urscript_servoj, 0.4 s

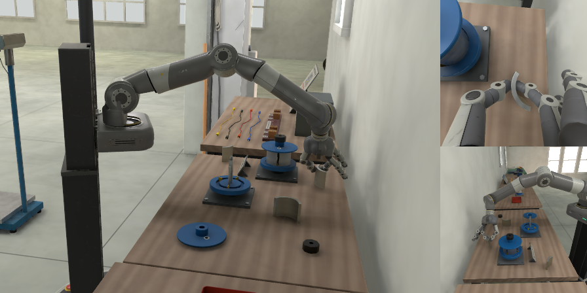R joints 7 65 -29 61 38 80 -48, 789 -151 898, 24 41 -88, 90 -43 5, 3, tips 0 -15 175, 30 103 173, 0 11 176, -30 103 173. Torso joints 780. Base. Camera -3 -1668 1508, 24 92 -31, 97 -24 4
servoj([0.1287, 1.1272, -0.5086, 1.0651, 0.6707, 1.3939, -0.8366])
rq_move(251)
set_thumb([0.000, -0.015, 0.175])
set_index([0.030, 0.103, 0.173])
set_middle([0.000, 0.011, 0.176])
set_ring([-0.030, 0.103, 0.173])
set_torso([0.780])
set_base([0.000, 0.000, 0.0000])

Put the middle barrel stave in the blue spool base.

servoj([0.1066, 0.9000, -0.5219, 1.2873, 0.5917, 1.4203, -0.9077])
rq_move(255)
set_thumb([0.000, 0.001, 0.167])
set_index([0.030, 0.096, 0.176])
set_middle([0.000, -0.014, 0.164])
set_ring([-0.030, 0.096, 0.176])
set_base([0.000, 0.000, -0.0004])
